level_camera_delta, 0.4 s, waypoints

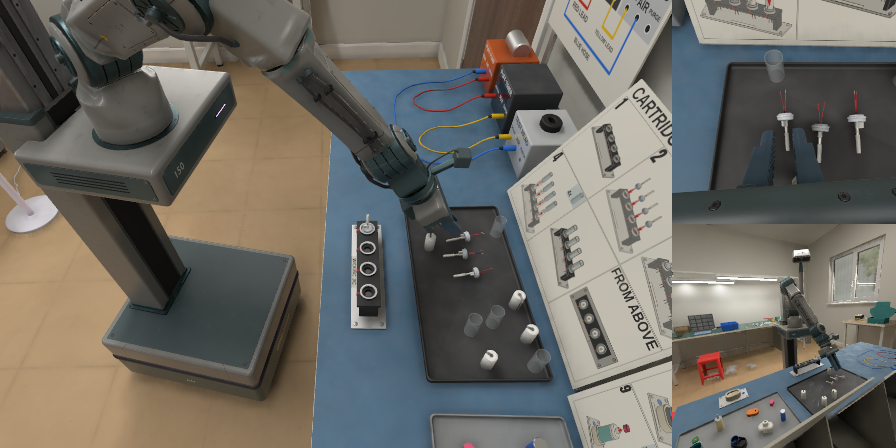R 192 596 508, 58 81 5, 10 0 -100, 16. Base. Camera 652, -3 76 65, 100 4 0

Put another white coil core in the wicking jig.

R508535499500500500500 B500500500
